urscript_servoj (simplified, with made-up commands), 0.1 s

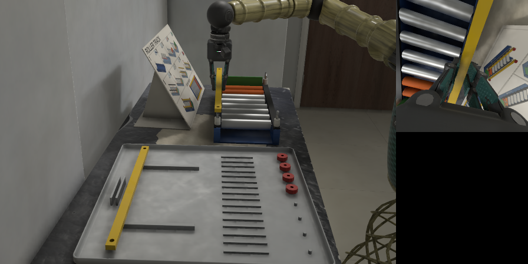R joints 120 72 66 115 -80 -90 -46, 629 -425 880, -1 0 -100, 100 -7 -1, 20. Torso joints 478. Base. Camera 720 989 1335, -1 -91 -41, -100 1 1
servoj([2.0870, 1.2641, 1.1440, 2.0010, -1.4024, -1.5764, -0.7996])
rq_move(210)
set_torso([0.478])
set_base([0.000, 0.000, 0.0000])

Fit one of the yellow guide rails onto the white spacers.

servoj([2.0844, 1.2633, 1.1414, 1.9997, -1.4049, -1.5715, -0.8008])
rq_move(254)
set_base([0.000, 0.000, 0.0004])
